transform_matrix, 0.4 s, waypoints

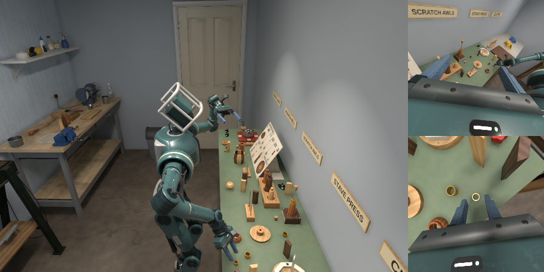R 334 -455 61, 43 -25 -87, -50 -87 0, 39. L 348 153 482, 53 -77 -35, -79 -60 12, 110. Base. Camera 254 -1254 1076, -5 89 -45, 100 4 -2
right matrix: 0.754 -0.497 0.429 0.334 -0.430 -0.868 -0.249 -0.455 0.496 0.003 -0.868 0.061; gripper: 0.039
left matrix: 0.307 -0.791 0.530 0.348 -0.213 -0.600 -0.771 0.153 0.928 0.124 -0.353 0.482; gripper: 0.110
base: 0.000 0.000 0.000

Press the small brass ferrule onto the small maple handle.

right matrix: 0.750 -0.497 0.436 0.346 -0.431 -0.868 -0.248 -0.461 0.502 -0.002 -0.865 0.017
left matrix: 0.307 -0.791 0.530 0.348 -0.213 -0.600 -0.771 0.153 0.927 0.124 -0.353 0.482
